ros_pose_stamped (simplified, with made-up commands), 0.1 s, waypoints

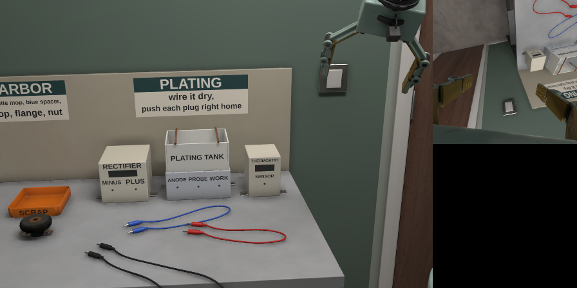R 538 -236 347, 49 -26 -83, 70 68 20, 175. Base. Camera -244 693 584, 80 -51 -32, -55 -84 -2
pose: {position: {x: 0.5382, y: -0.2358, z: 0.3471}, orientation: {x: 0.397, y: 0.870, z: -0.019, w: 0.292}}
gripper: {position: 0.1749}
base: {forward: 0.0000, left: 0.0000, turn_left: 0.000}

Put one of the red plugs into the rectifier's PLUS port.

pose: {position: {x: 0.5541, y: -0.2156, z: 0.3451}, orientation: {x: 0.459, y: 0.842, z: 0.009, w: 0.285}}
gripper: {position: 0.1470}
base: {forward: -0.0002, left: -0.0001, turn_left: 0.001}
